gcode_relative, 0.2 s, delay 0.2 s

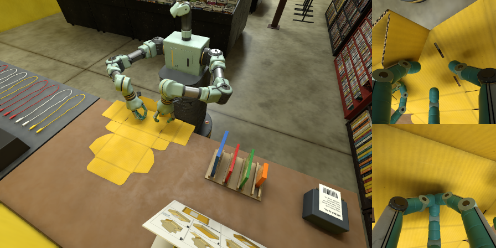R 566 -46 14, 0 26 -97, 23 94 25, 0, tips 0 -5 142, 5 4 144, -6 4 143. L 540 91 50, 1 -24 -97, -2 97 -24, 53, tips 0 35 147, 28 -17 146, -30 -17 146. Base. Camera 1077 483 768, -59 -27 -76, -42 91 0

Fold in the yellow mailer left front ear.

T1 G91 G1 X0.0 Y0.0 Z0.0 A0.0 B0.0 C0.0 S3.4
T1 M100 (index) 1.0 0.2 0.0
T1 M100 (middle) -1.0 0.2 1.0
T2 G91 G1 X10.3 Y10.3 Z37.4 A-0.6 B-0.7 C-0.1 S59.1
T2 M100 (thumb) 0.0 3.9 0.1
T2 M100 (index) 4.2 -2.7 0.0
T2 M100 (middle) -3.1 -1.9 0.3
